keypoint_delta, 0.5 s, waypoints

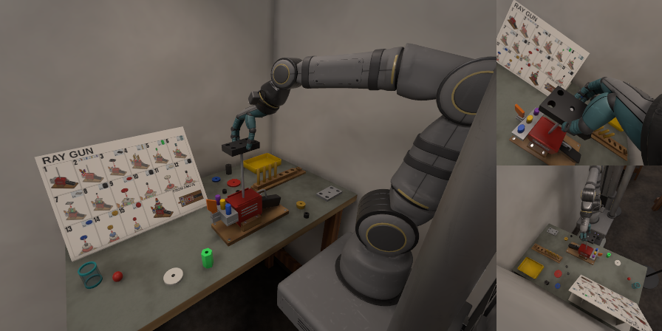R -24 226 598, -22 96 -15, -58 -1 81, 46, tips 12 7 104, 20 66 105, 5 66 105. Base. Camera 507, -1 45 89, 100 3 0

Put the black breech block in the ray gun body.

R499514500492500512509500488t502528494i499486498m500487496 B500500500
